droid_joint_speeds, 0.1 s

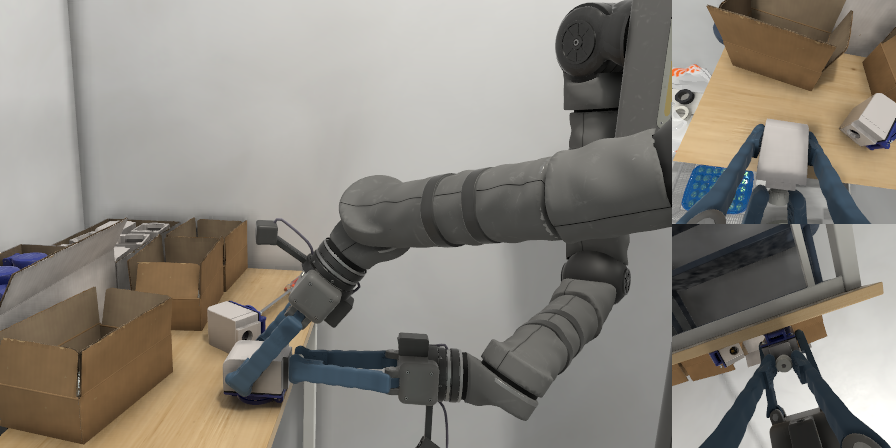R joints -4 -5 -23 89 64 67 -96, 557 -203 47, 83 -55 0, 55 82 16, 23. L joints 70 -10 -100 60 -152 57 41, 614 -240 40, 51 -34 -79, -56 -83 0, 54. Camera 852 421 389, -46 -86 -23, -88 47 2

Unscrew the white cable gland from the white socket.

[-0.01, -0.02, 0.02, 0.03, 0.04, -0.02, -0.15, 0.88, 0.00, 0.00, 0.00, 0.00, 0.00, 0.00, 0.00, 0.65]
